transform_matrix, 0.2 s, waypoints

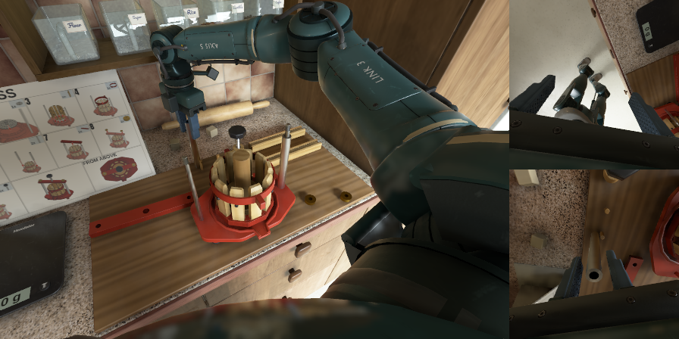R 605 -231 1045, 1 1 -100, -98 -19 -1, 36. L 282 281 1244, 0 0 -100, 65 -76 0, 110. Base. Head -38 45. Camera 94 -50 1410, 56 -44 -70, -61 -79 0
right matrix: 0.193 -0.981 0.013 0.605 -0.981 -0.193 0.006 -0.231 -0.004 -0.014 -1.000 1.045; gripper: 0.036
left matrix: 0.762 0.647 -0.001 0.282 0.647 -0.762 0.001 0.281 0.000 -0.002 -1.000 1.244; gripper: 0.110
base: 0.000 0.000 0.000
head: -0.661 0.779

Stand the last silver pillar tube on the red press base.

right matrix: 0.193 -0.981 0.013 0.605 -0.981 -0.193 0.007 -0.231 -0.004 -0.014 -1.000 1.045; gripper: 0.002
left matrix: 0.762 0.647 -0.001 0.282 0.647 -0.762 0.002 0.281 0.000 -0.002 -1.000 1.244
